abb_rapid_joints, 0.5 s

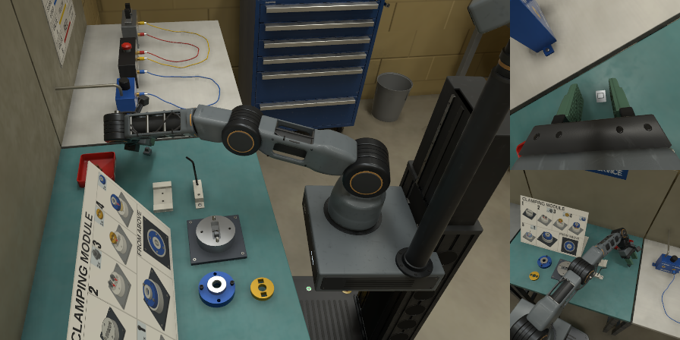R joints 12 72 33 -46 80 -79, 660 -260 65, -16 -69 -71, -98 21 1, 44. Torso joints 505. Base. Camera 390 777 903, -5 -73 -68, -100 3 4
MoveAbsJ [11.7,72.0,33.2,-45.6,80.0,-79.4], vmax, fine, tool0;
g_MoveTo 43.9;
Set_torso [505.0];
Set_base [0.0,0.0,0.0];

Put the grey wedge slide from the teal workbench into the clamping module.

MoveAbsJ [12.1,72.9,32.0,-46.0,81.8,-77.9], vmax, fine, tool0;
